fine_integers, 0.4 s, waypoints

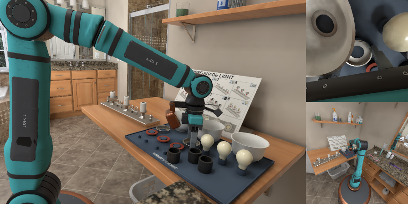R 630 -36 823, 0 0 -100, -32 -95 0, 66. Base. Camera 299 -630 1156, 26 93 -26, 96 -26 5
63016,-3610,82327,-31001,5072,-20,6601,0,0,0

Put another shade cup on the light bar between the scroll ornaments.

62873,-3707,83183,-30995,5071,59,5598,1,-1,0
